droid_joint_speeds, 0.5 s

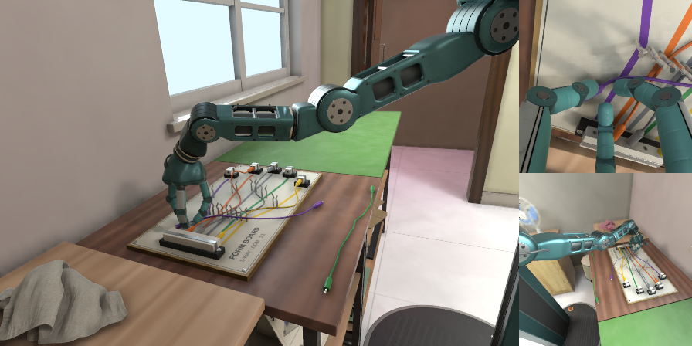R joints -44 61 35 -23 -62 -135, 566 433 31, 0 10 -100, -100 -10 -1, 21, tips 0 -18 152, 16 9 153, -17 10 152. Torso joints 547. Base. Camera 11 852 400, 58 -73 -37, -80 -60 -7

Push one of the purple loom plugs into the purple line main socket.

[-0.02, 0.06, -0.17, -0.18, -0.01, 0.39, 0.85, 0.000, -0.002, -0.001, 0.000, 0.000, 0.000, 0.000, 0.000, 0.000, 0.000, 0.000, 0.000, 0.000]
